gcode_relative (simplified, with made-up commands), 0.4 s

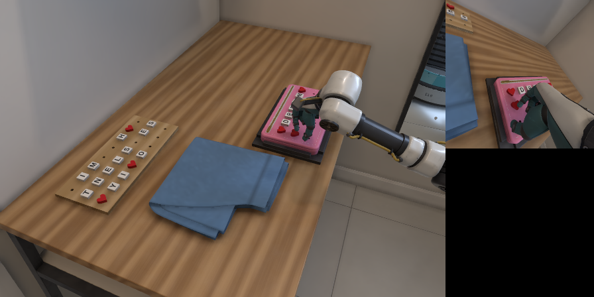R 495 -632 71, 1 -1 -100, 49 -87 1, 17, tips 15 24 124, 15 70 126, 6 44 74, -10 40 66, -21 40 59. Base. Camera 586 209 710, 12 -75 -65, -99 -16 0

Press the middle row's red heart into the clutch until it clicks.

G91 G1 X-1.3 Y0.0 Z-14.2 A0.0 B0.0 C0.0 S17.6
M100 (little) -0.4 -1.1 0.7
